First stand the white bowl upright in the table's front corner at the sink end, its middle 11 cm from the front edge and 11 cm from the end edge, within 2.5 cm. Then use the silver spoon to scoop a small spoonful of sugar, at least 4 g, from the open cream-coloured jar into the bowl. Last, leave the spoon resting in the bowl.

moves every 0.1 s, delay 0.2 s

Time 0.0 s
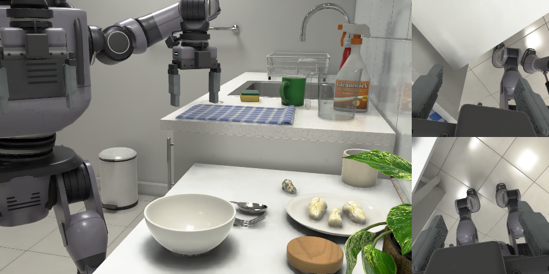C515 R431537421500600500414500449094e360479406 L495545492501600500414501450094e500486564

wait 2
L501501499499500501500
L503502497497499501500
L505504495496498502500
L507506493495498503500e505518504
L508509491493499504500e506525504
L508511487492499504500e507528505
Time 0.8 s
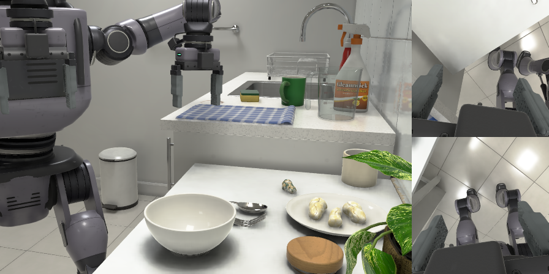C515 R431537421500600500414500449094e360479406 L497546490499600496414497448094e500488565

L507513483491499505500e508531500
L505515479491500505500e509533497
L504517474490502505500e511536491
L501518469490504505500
Re500500500 L497517464491506504500e512536478
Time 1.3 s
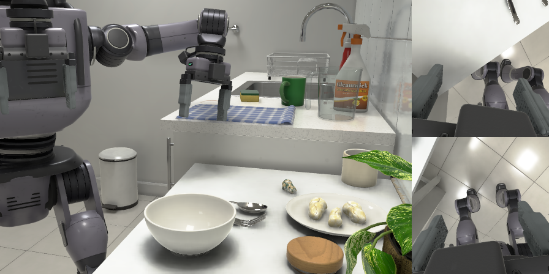C515 R431537421501600500414500449094e360479406 L501553482489597480416480449094e504503565

L492518459492508503500e512535472
L488515454492510501500e512527463
L484515452493511500500e510523459
L481511451494513497500e509516455
L478509450495515494500e508507451
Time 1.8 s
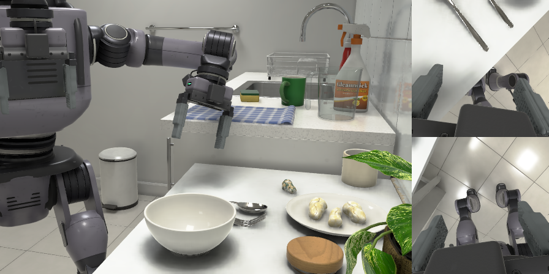C515 R431537421500600500414500449094e360479406 L498563461480592467412468465094e510522552

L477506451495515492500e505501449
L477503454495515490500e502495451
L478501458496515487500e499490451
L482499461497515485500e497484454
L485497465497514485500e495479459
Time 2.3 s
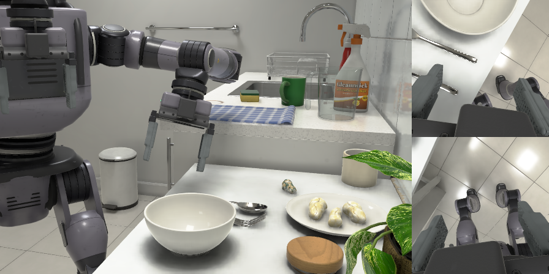C515 R431537421500600500414500449094e360479406 L486567435482592465403478493094e513525525

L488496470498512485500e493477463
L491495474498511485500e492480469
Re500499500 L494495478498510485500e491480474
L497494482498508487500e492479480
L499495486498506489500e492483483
